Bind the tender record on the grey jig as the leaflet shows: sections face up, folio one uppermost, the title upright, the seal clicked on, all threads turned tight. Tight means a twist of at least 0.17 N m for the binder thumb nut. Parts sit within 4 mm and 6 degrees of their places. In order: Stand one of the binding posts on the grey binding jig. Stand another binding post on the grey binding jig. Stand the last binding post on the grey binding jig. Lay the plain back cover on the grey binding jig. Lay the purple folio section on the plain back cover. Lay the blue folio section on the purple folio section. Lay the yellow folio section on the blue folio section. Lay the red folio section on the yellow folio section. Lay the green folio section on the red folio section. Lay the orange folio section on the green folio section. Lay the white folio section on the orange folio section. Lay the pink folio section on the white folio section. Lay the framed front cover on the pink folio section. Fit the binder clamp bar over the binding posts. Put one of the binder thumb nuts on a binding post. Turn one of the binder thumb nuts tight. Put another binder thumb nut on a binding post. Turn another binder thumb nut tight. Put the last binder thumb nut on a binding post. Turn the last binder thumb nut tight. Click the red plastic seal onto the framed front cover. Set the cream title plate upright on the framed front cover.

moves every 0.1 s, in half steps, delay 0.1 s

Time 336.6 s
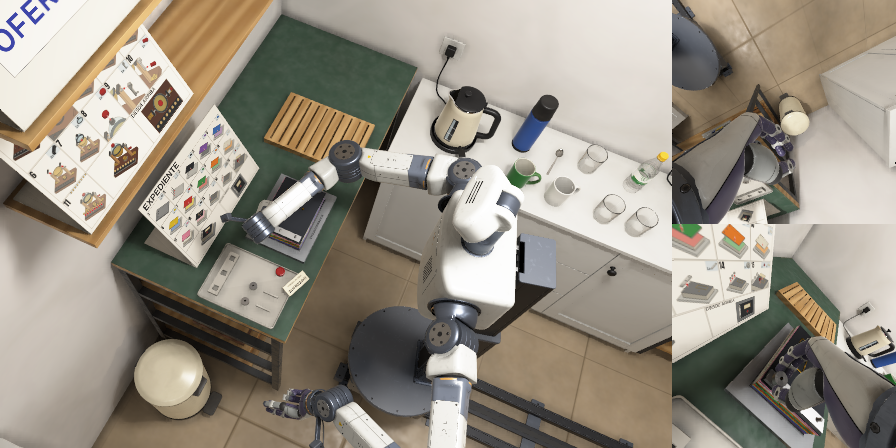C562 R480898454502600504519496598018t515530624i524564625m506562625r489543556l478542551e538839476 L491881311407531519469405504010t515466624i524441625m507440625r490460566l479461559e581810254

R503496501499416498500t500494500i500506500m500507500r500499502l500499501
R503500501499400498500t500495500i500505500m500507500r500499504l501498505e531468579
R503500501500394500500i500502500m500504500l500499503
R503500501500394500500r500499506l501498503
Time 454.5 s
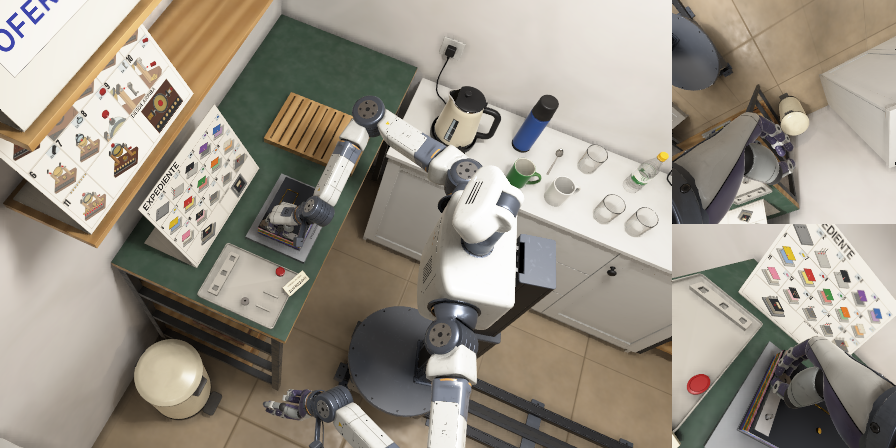C562 R491898447498600502417497555002t523543620i523556623m507565626r490543556l478542551e550828502 L490881311407531519469405504010t515466624i524441625m507440625r490460566l479461559e581810254

R510502506501610497500t495510496e455534426
R510504506503604496500i499497499e456510428
R512506505502588495500t495509497m499486495e460480440
R514504501500556496500t494504499i500499500m499488496e475476463
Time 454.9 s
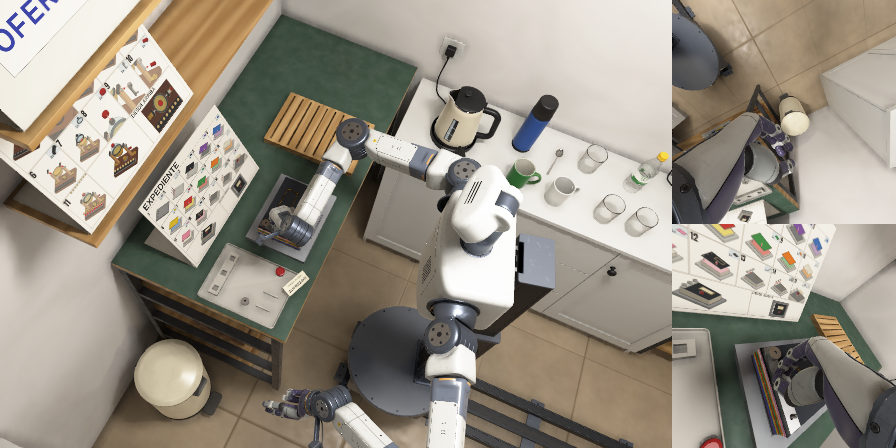C562 R490898448500600503478497598000t523546620i522554623m507565626r490543556l478542551e541830487 L490881311407531519469405504010t515466624i524441625m507440625r490460566l479461559e581810254

Rt494499501i500502501m498489496e489488483
Rt495498501i501504502m498490497
Rt494496501i501504501m499491497
R512506498500500496500t493495501m500492497
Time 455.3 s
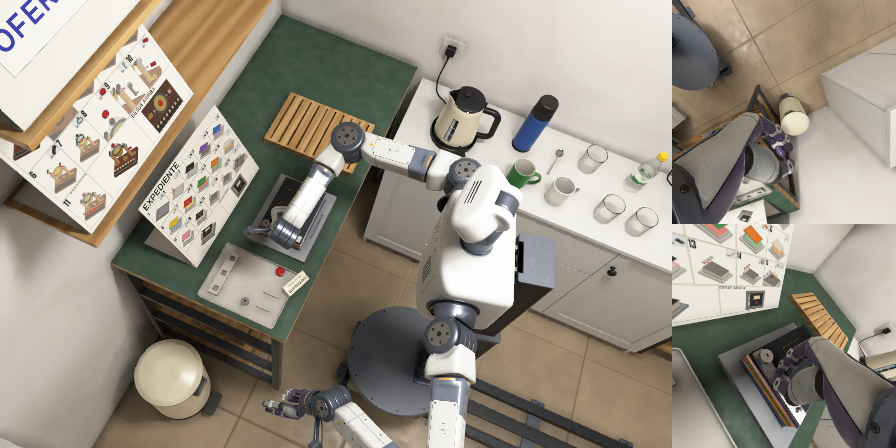C562 R490897448500600503495497600003t523543621i523557624m507565627r490543556l478542551e539828485 L491881311407531519469405504010t515466624i524441625m507440625r490460566l479461559e581810254

Rt492493502i500504501m499495498r500499502l500499501
Rt492487503i500507501m499500498r501497503l501498503
Rt491483503i500510501m500504499r500498508l501498507
Rt491483502i500508500m500505499r500499505l501499504
